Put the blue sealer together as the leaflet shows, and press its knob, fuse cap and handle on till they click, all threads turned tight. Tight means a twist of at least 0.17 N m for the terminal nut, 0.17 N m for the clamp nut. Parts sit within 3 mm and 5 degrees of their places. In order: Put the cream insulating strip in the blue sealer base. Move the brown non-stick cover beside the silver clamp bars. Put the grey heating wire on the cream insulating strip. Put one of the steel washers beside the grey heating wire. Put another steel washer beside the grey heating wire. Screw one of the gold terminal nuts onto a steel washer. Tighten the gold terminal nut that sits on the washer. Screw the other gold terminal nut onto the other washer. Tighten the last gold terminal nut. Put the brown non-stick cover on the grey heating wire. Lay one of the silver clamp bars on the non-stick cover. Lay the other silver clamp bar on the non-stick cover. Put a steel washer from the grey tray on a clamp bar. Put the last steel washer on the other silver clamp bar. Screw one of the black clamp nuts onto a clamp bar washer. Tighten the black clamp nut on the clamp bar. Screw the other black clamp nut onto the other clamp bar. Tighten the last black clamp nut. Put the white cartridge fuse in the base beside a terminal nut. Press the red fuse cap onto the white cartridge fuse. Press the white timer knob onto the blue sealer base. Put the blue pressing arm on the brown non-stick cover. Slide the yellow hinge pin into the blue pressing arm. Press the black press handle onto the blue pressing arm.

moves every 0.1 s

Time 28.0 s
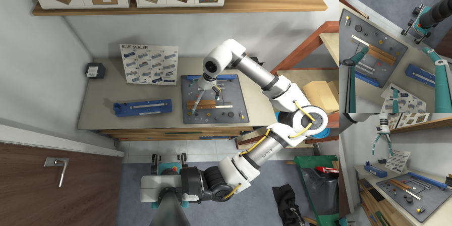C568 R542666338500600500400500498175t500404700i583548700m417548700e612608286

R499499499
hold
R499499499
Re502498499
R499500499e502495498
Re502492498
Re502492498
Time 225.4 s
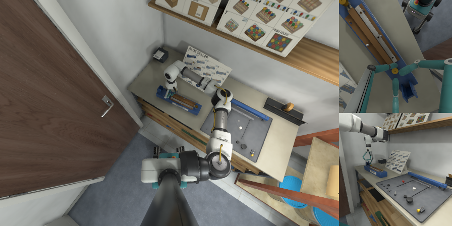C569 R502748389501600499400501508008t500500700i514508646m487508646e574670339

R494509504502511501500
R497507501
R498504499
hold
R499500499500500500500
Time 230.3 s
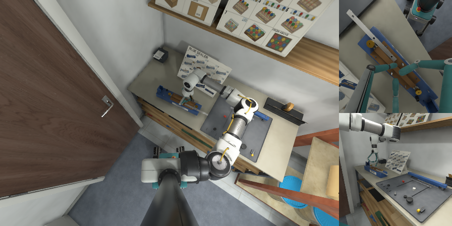C568 R533748373500600500402500518008t500500700i514508646m487508646e606669323

Rt500472507i513507528m487507528
Rt500447507i538522548m461522548
Rt500428500i555532543m445532543
Ri546527523m454527523
Rt500461493
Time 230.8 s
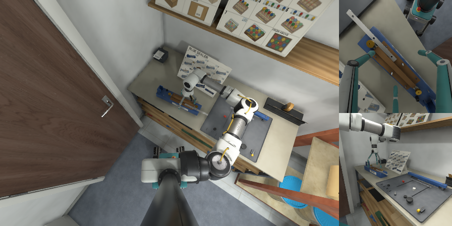C568 R533748373500600500402500518156t500419704i575543700m426543700e606669323

Rt500480495i512507500m488507500
Ri507504499m493504499
Rt500497499
R501499498500497499500t500505500i494497500m505497500
R505499495500492499500t500511500i490494500m510494500
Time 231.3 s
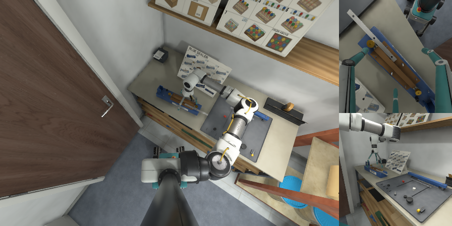C568 R533748373500600500401500516170t500407700i578545700m421546700e606669323

R509499493500488500500t500511500i490495500m509494500
R512499492500485500500t500511499i491495499m509495499
R512499491500484500500t500511500i491495500m509495500
R512499491500483500500t500512500i491494500m509495500
R512499491500483500500t500512500i490494500m510494500
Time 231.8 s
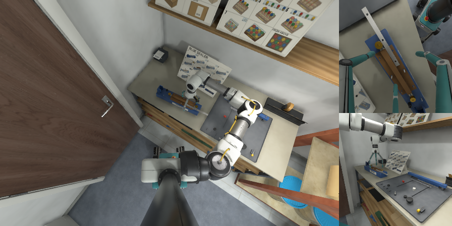C568 R538748370500600500400500494132t500427700i563536700m437537700e610669320

R512499491501483500500t500512500i490494500m509494500
R512499491501483500500t500512500i490494500m510494500
R512499491500483500500t500512500i490494500m510494500
R512499491500483500500t500512500i490494500m510495500
R512499491500483500500t500512500i490494500m510494500
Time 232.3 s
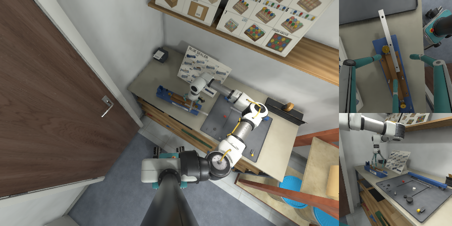C568 R543748367500600501404500471097t500446700i548527700m451528700e615668315

R512499491500483500500t500512500i490494500m510494500
R512499492500483500500t500512500i490494500m510494500
R512499492500483500500t500512500i489494500m510494500
R512500491500483500500t500512500i489494500m511494500e511496488
R512499491500483500500t500512500i489494500m511494500e511495488
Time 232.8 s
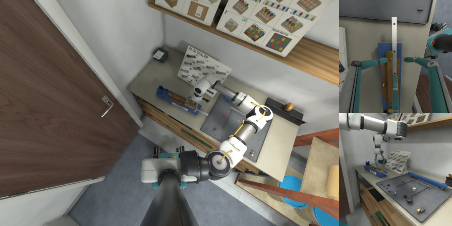C568 R549749363499600501416500445055t500468700i530517700m469518700e620667310

R512499491501483500500t500511500i489494500m511494500e511496487
R512499492501483500500t500505500i495497500m505497500e511496487
R512499491500483500500t500504500i495497500m505497500
R512499492500484500500t500504499i496498499m504498499
R512499492500484500500t500509498i489494497m511494497
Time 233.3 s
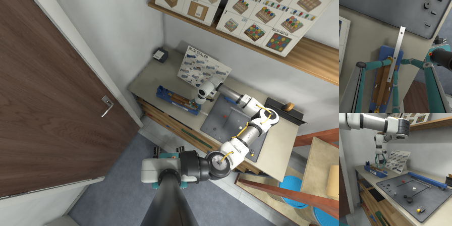C568 R555749360499600501433500426032t500478699i519511699m480512699e624665305

R512501492501483500500t500502499i498499499m503499499
R512503491501483500500t500497501i503501501m498501501
R511506492500485500500
R507509494500489500500
R504510496500493500500
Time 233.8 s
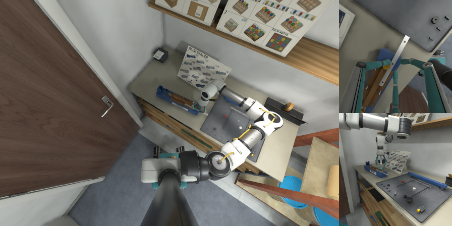C568 R559751357498600501450500413032t500477700i520511699m480512699e627665300

R501509497
R500506498
hold
hold
hold
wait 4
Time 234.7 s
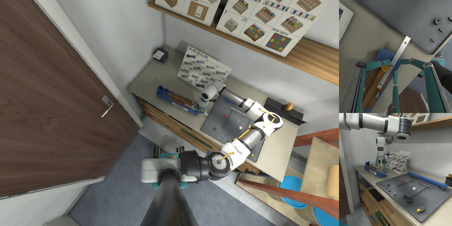C568 R560754357498600501452500412033t500477700i520511699m480512700e627666300

R499506499499499498500
R498514500
R498516500499499498500
R499511500
R499505498
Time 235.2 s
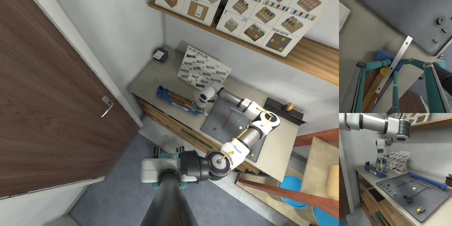C568 R560758357500600500453500412032t500477700i520511699m480511699e626668301

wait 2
R499500499
Rt500505500i496498500m504498500
Rm508496500
Rt500505500i496498500m504498500
Rt500505500i496498500m504498500
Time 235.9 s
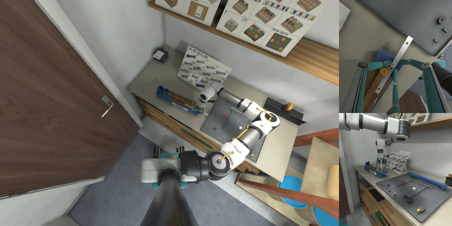C568 R560759357500600500453500412024t500481699i517509699m485509699e626668302

Rt500501500i499500500m501500500
Rt500506498i491495497m508495498
Rt500508497i489494496m510494496
Rt500508497i488493495m510493496
Rt500510497i485492495m507493497
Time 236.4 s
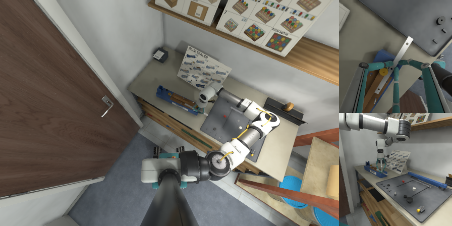C568 R560759357501600500453500412009t500488697i510506697m494506697e626668302

Rt500507499i488494496m505494498
Rt500506499i494495498m505494498
Rt500507498i495494497m507493497
Rt500508497i493493497m508492496
Rt500510497i492492496m509492496
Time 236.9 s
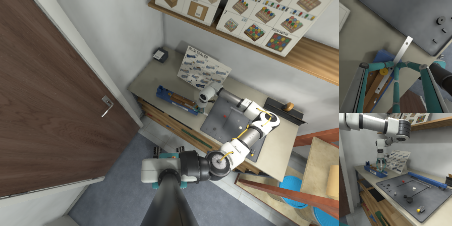C568 R560758357501600500453500412006t500488698i505506697m495506697e626668302

Rt500511496i491492495m510491495
R499498499t500512496i490491495m511490494
R501495498
R504495497
R506495495t500507498i496494498m505493498
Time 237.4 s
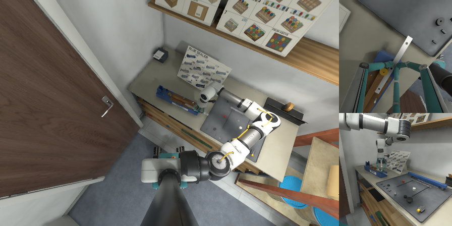C568 R561758357501600500453500412005t500488698i505506696m496506697e626667301

R507497494
R506498495
Rm505494497
hold
hold
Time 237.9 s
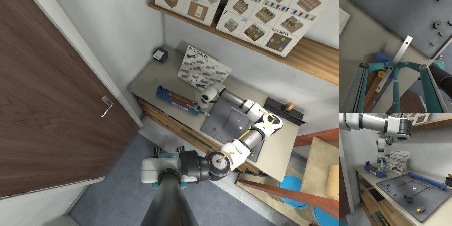C568 R563757355500600500453500412005t500487698i505505696m496505697e628667299

hold
hold
R505499496
R510499493
R515499490
R516498490
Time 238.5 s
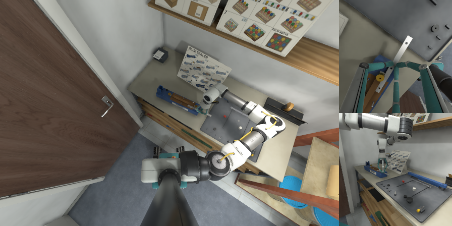C568 R566758353500600500453500412005t500487698i505505696m496505697e630666296

R516498490
R516499490
R516499489
R514498489
R510496489
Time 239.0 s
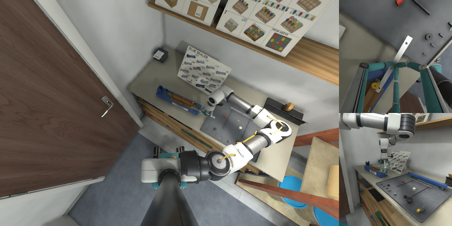C568 R573757349500600500453500412005t500487698i505505696m496505697e634665289

R504493489
R500487492
R497481495
R495478498
R494477500
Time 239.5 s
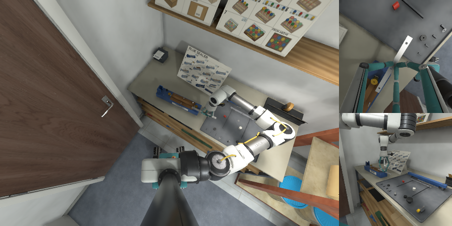C568 R573751347500600500453501412005t500487698i505505696m496505697e635663286

R495482500
R496488500
hold
hold
R498498499
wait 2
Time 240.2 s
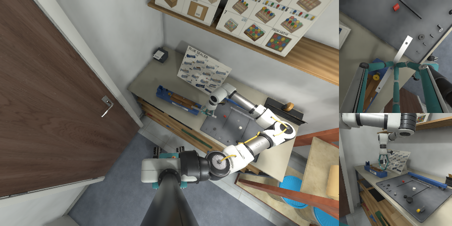C568 R572748347500600500453500412005t500487698i505505696m496505697e635662286

R488497505e496499509
R475496511501500499500e490499522
R458495520502500499500
R447495525502500499500
R439494529503501499500
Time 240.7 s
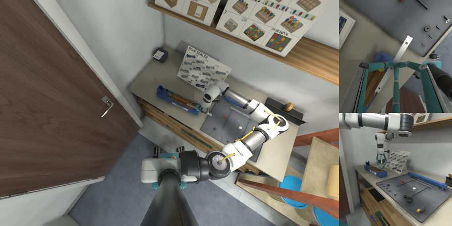C568 R561747354501600502453502412005t500487698i505505696m496505697e629663298

R437494529503501499500
R436494530504501499500
R438496529
R445504525503500500500
R454514520503500500500e465508529
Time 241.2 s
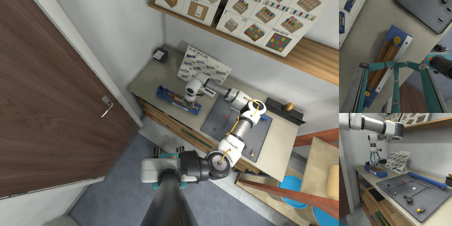C568 R535745367503600505452506412005t500487698i505505696m496505697e610666320

R470519513
R483518507
R492512503
R497508500
hold
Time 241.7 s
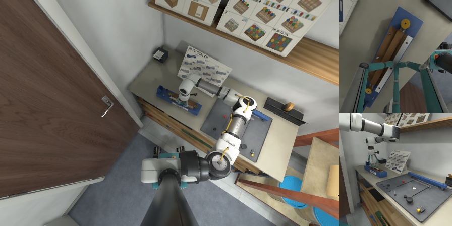C568 R528752371503600507452507413005t500487698i505505696m496505697e604669325

hold
hold
R499499499
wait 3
R499502499
R499504499501500500500
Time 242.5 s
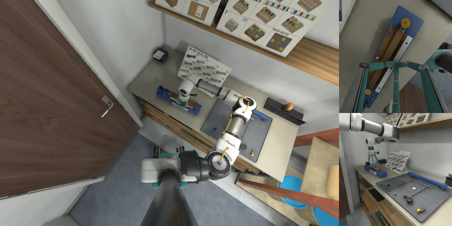C568 R528753371502600507452508413005t500487698i505505696m496505697e604669325

R499506499
R499505499
R499506499
R499507499
R499507499
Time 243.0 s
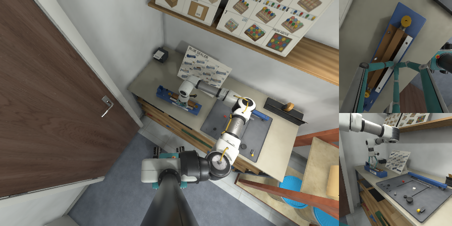C568 R527757371502600508452508413005t500487698i505505696m496505697e603671324

R499506499
hold
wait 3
Rt500507498i497496498m503495498
Rt500501499i503499500m497499500
Rt500495501i509503502m490503502
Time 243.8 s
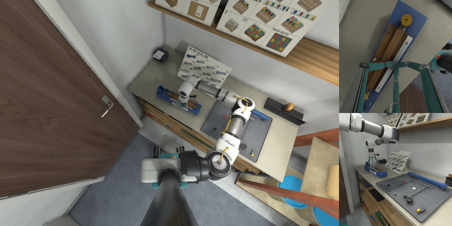C568 R527758371502600508452508413007t500487698i507505697m494505697e603672324

Rt500493501i511504503m487504503
Ri509505503
Rt500496501i504502501
R500494499t500498501m499501500
R500483499t500498501
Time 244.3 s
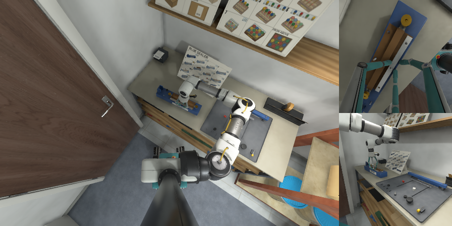C568 R528757371502600508452508413027t500480700i517510699m483510700e603671324

R499479499
R499484499
R499493499
Rt500501500
hold
hold
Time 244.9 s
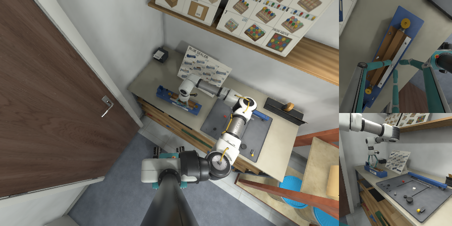C568 R528753371502600508452508413027t500480700i517510699m483510700e604669324

R510493498500503500500t500497500i503502500m497502500
R523487496500506500500
R544487494500510500500
R560491491500514500500
R571496491501517501500e546491455
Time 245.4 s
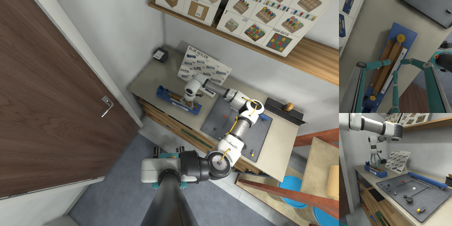C568 R540749369503600508443508418033t500477700i520512699m480512700e613667317

R575498490501518501500e545490451
R576500490500518501500
R575502490500518501500
R574505490500518501500
R574507491500517500500
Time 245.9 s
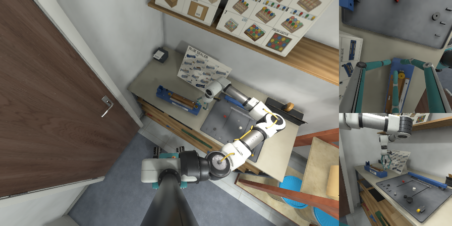C568 R573750366503600508423507436033t500477700i520512699m480512700e630664296

R574508490500517500500
R575508491500518500500
R575508490500518501500
R575508491500518501500
R575509490500517501500
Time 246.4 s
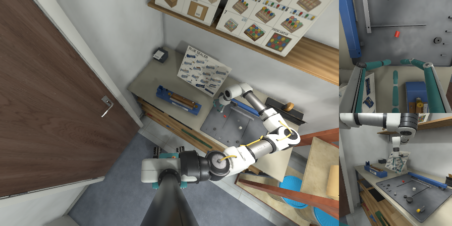C568 R605754362503600506409506459033t500477700i520512699m480512700e638661278

R574509491500518501500
R575508490500518500500
R575508491500518500500
R574508490500517500500
R574508490500517501500
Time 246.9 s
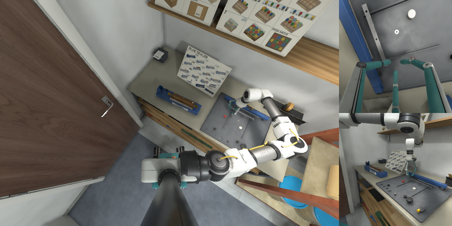C568 R634758358503600505402504482033t500477700i520512699m480512700e640660269

R570508491501517500500
R564507492501515500500e500501505
R548510493501511500500
R531511496501507500500
R514511497500504499500
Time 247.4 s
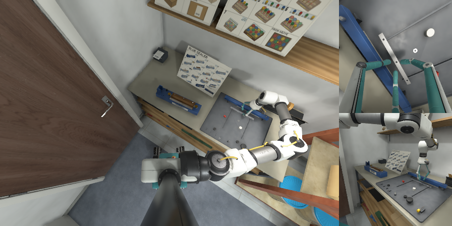C568 R662763355502600504400502504033t500477700i520512699m480512700e640660269

R504507498
R500503499
hold
hold
hold
hold
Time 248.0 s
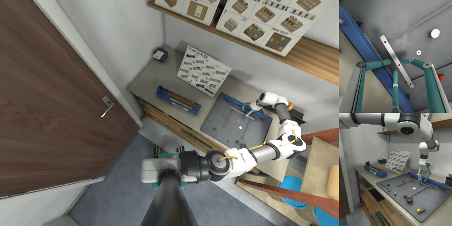C568 R664766355503600504400503505033t500477700i520512699m480512700e640661270

hold
hold
R498506498501500500500
R497513497
R497514497500500501500
R498509498498500502500
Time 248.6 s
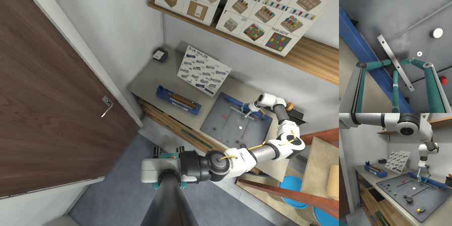C568 R663770355503600505400502505033t500477700i520512699m480512700e639662270

R499504498497500502500
R498501498496500502500
hold
R498498499
hold
hold
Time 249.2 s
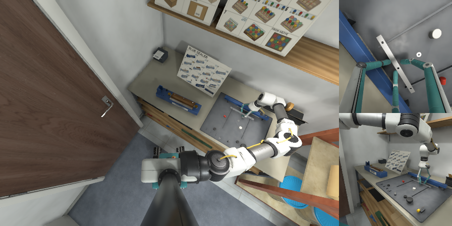C568 R663771354500600501400500505033t500477700i520512699m480512700e638663273

Rt500504500i498499500m503498500
Rt500506500i496497500m505497500
Rt500506500
Rt500506500i496498500m505497500
Ri496498500m504498500
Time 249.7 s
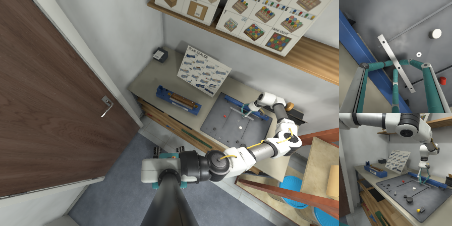C568 R663771354501600501400500505021t500485700i516510700m486508700e638663274

Rt500503499i496498499m503498499
Rt500508497i488493496m510495496
Rt500514494i481488492m517491493
R499497499t500515494i478486490m517492493
R499495499t500513495i478487491m515493494
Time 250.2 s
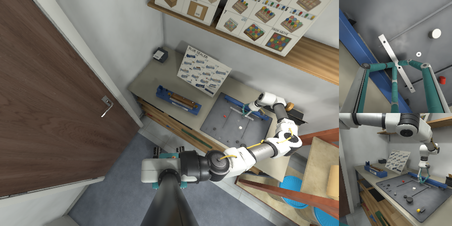C568 R663770354501600501400500505006t500492697i513508698m494500696e639663274

R499491498i482489493m512496495
R499482499i480488492m513496495
R499475499t500510497i481488492m512496495
R498478499t500509497i482489493m511497496
Rt500508497i483489493m510497496
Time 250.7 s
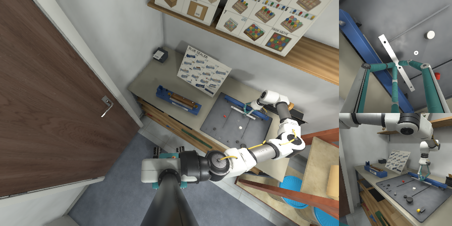C568 R663764354501600501400501505005t500494697i513509699m495501696e639661272

Rt500506498i485490494m508498497
Rt500505499i487491495m506499498
R499498499t500504499i488492495m505500498
Rt500503499i489493496m504500499
R499497499502500499500t500501500i491494497m503501500
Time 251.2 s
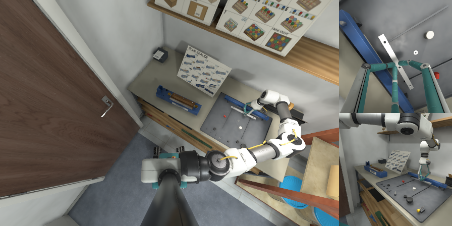C568 R663763354501600501400501505006t500493697i513509699m494501696e639661271

R499495499504500497500t500494501i497497498m496505501
R499496499505500497500t500488502i506501500m487508503
R499502499t500487501i510504501m485509503
R498507499502500499500i509505502
R499508499
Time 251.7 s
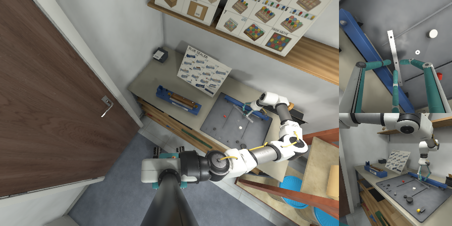C568 R664764355504600505400503505032t500477699i519511699m481511699e640660268

hold
hold
hold
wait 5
R505500492499508499500
R511501485499517498500
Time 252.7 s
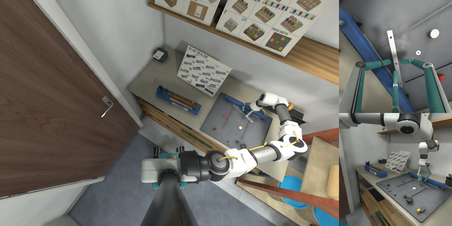C568 R664765354504600505400504507033t500477699i520511700m480511699e640660268

R517502479498524497500
R518504478498526497500
R514508483499520498500
R508513490499512499500
R502511495
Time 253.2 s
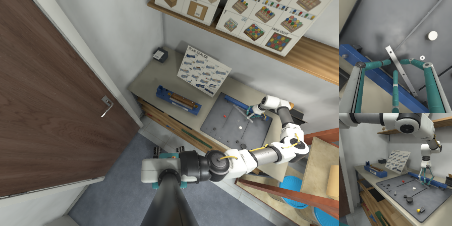C568 R671769347508600501408507537033t500477699i520511700m480511699e640660266

R499508498
hold
Rt500502500i498498500m502499500
Rt500507501i496497500m504498500
Rt500508501i495497500
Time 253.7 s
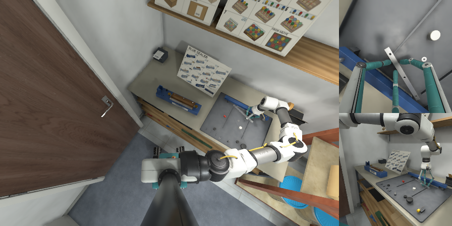C568 R671771346508600501408507538028t500480699i518510700m482511699e640661267

Rt500504500i495498500m504497500
Ri499500500m504497500
Rm504498500
Rt500508498i492495497m506497498
Rt500514496i483490494m513493495
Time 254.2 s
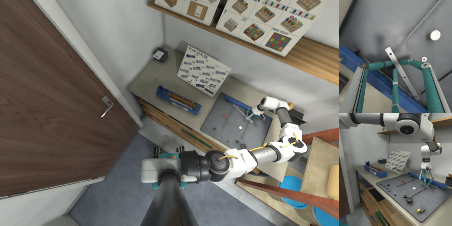C568 R671771346508600501408507538019t500485699i516509700m487507699e640661267

Rt500517494i477487490m519490491
Ri476485490m515494494
Rt500511496i477486491m513496495
hold
hold
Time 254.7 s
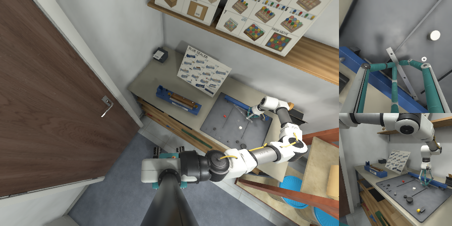C568 R671771346508600501408507538008t500493697i515510699m494500696e640661267

R499498496i478486491
R499497492m512497496
R500497488
R501497485t500509497i480486492m511498496
R501498484i481486492m510499496
